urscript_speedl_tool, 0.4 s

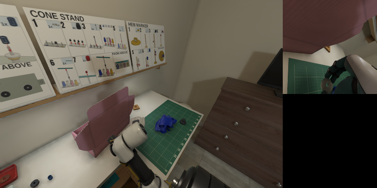R 14 490 402, 25 93 27, -21 -22 95, 25, tips 15 27 124, 23 68 125, 6 66 125, -10 43 56, -22 41 51. Base. Head -48 28. Camera 599, 3 52 85, 100 -7 0

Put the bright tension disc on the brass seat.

speedl(in_tool([0.026, -0.017, 0.003, 0.03, 0.08, 0.06]), a=5)
rq_move(228)
set_thumb([0.000, 0.000, 0.000])
set_index([0.000, 0.000, 0.000])
set_middle([0.000, 0.000, 0.000])
set_ring([0.000, 0.000, 0.000])
set_little([0.000, 0.000, 0.000])
set_base([0.000, 0.000, 0.000])
set_head([0.00, 0.00])
